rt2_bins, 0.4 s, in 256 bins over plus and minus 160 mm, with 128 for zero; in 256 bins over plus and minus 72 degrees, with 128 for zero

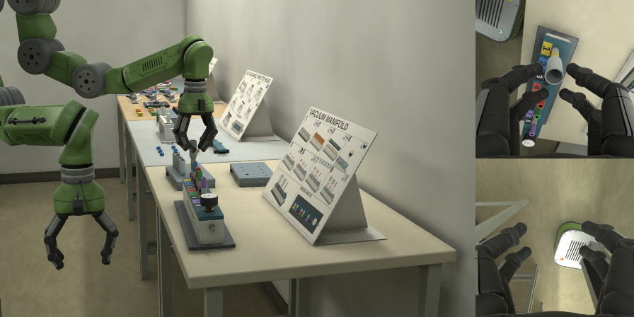R 367 -462 934, 0 0 -100, -96 -27 0, 68, tips 18 -42 146, 18 42 146, -18 42 146, -18 -42 147. L 536 81 1029, -1 0 -100, 88 47 -1, 28, tips 19 22 147, 18 -23 147, -18 -15 145, -18 14 145. Base. Camera 680 -1531 1384, -2 97 -23, 100 2 0

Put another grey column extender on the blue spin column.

0 128 128 128 128 128 128 117 128 128 128 128 128 128 128 128 128 128 128 128 128 128 132 128 128 128 195 128 128 128 128 130 128 128 126 129 128 130 128 128 128 128
